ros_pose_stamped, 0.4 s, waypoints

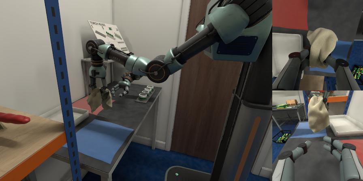R 596 -50 863, 9 94 -34, 100 -10 0, 30, tips 0 -24 145, 12 23 146, -12 23 147. L 626 122 934, 4 -7 -100, -100 5 -5, 1, tips 0 10 147, 12 -8 148, -12 -7 147. Base. Camera 237 770 1216, 26 -90 -34, -96 -28 3
right_pose: {position: {x: 0.5959, y: -0.0501, z: 0.8634}, orientation: {x: -0.606, y: -0.548, z: -0.427, w: 0.387}}
right_gripper: {position: 0.0301}
right_thumb: {thumb_x: 0.0000, thumb_y: -0.0243, thumb_z: 0.1452}
right_index: {index_x: 0.0115, index_y: 0.0229, index_z: 0.1464}
right_middle: {middle_x: -0.0115, middle_y: 0.0229, middle_z: 0.1466}
left_pose: {position: {x: 0.6257, y: 0.1223, z: 0.9343}, orientation: {x: 0.687, y: -0.725, z: 0.040, w: 0.009}}
left_gripper: {position: 0.0007}
left_thumb: {thumb_x: 0.0000, thumb_y: 0.0104, thumb_z: 0.1467}
left_index: {index_x: 0.0115, index_y: -0.0081, index_z: 0.1479}
left_middle: {middle_x: -0.0115, middle_y: -0.0066, middle_z: 0.1473}
base: {forward: 0.0000, left: 0.0000, turn_left: 0.000}

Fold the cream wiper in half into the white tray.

right_pose: {position: {x: 0.5958, y: -0.0500, z: 0.8634}, orientation: {x: -0.609, y: -0.551, z: -0.422, w: 0.383}}
right_gripper: {position: 0.0304}
right_thumb: {thumb_x: 0.0000, thumb_y: -0.0244, thumb_z: 0.1452}
right_index: {index_x: 0.0115, index_y: 0.0227, index_z: 0.1459}
right_middle: {middle_x: -0.0115, middle_y: 0.0230, middle_z: 0.1460}
left_pose: {position: {x: 0.6311, y: 0.1131, z: 0.9697}, orientation: {x: 0.687, y: -0.724, z: 0.054, w: 0.018}}
left_gripper: {position: 0.0000}
left_thumb: {thumb_x: 0.0000, thumb_y: -0.0233, thumb_z: 0.1254}
left_index: {index_x: 0.0115, index_y: 0.0192, index_z: 0.1329}
left_middle: {middle_x: -0.0115, middle_y: 0.0179, middle_z: 0.1328}
base: {forward: -0.0003, left: -0.0001, turn_left: 0.000}
